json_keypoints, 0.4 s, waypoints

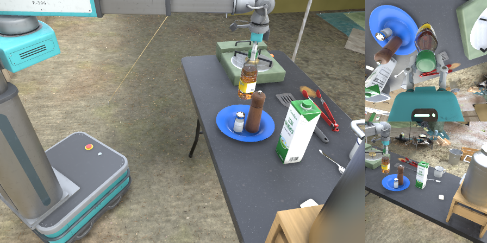R 535 -751 240, 0 0 -100, 95 31 0, 35. Camera -418 -1092 719, 63 44 -64, 58 -81 0
{"arm": {"points": [535.7, -751.2, 359.6, 509.4, -759.7, 239.7, 561.4, -742.8, 239.6]}}

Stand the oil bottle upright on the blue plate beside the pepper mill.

{"arm": {"points": [458.8, -777.4, 360.5, 437.8, -784.2, 240.6, 478.8, -770.9, 240.4]}}
